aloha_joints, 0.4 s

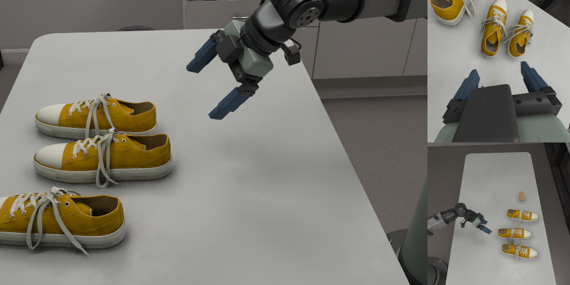R joints -72 97 83 83 -27 -68 3, 376 698 166, 55 32 -77, 82 -37 43, 94. Camera -138 1293 620, 52 -62 -59, -76 -64 1
[-1.253, 1.698, 0.083, 0.083, -0.467, -1.185, 0.044, 1.00]

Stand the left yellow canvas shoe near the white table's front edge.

[-1.201, 1.635, 0.098, 0.098, -0.387, -0.999, 0.499, 1.00]
